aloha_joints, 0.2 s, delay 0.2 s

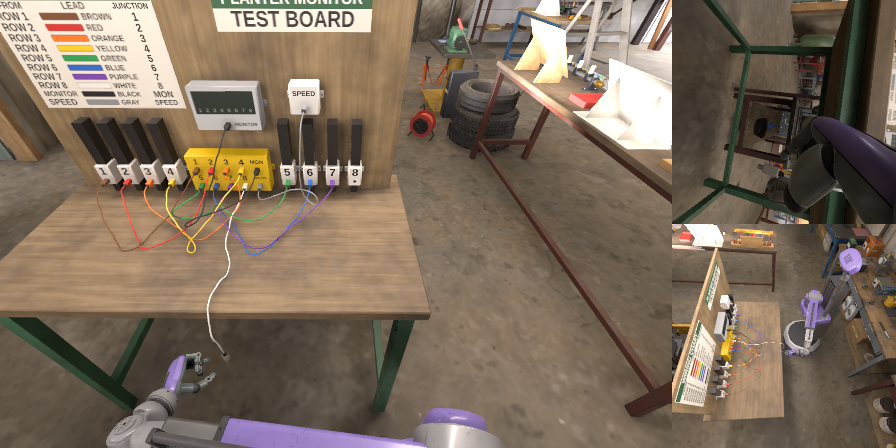R joints -68 69 111 -66 -79 45, 432 424 697, 37 -71 -60, 90 42 6, 14, tips 15 25 122, 15 71 123, 6 36 87, -9 32 78, -18 32 70. Torso joints 537. Base. Camera 37 157 1523, 73 -14 -67, -19 -98 0
[-1.179, 1.203, 0.111, -1.148, -1.379, 0.793, 0.15, 0.015, 0.025, 0.122, 0.015, 0.071, 0.123, 0.006, 0.036, 0.087, -0.009, 0.032, 0.078, -0.018, 0.032, 0.070, 0.537, 0.000, 0.000, 0.000]

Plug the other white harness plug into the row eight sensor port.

[-1.175, 1.179, 0.113, -1.162, -1.366, 0.806, 0.15, 0.014, 0.024, 0.122, 0.015, 0.072, 0.123, 0.006, 0.036, 0.086, -0.009, 0.031, 0.078, -0.018, 0.032, 0.071, 0.537, 0.000, 0.000, 0.000]
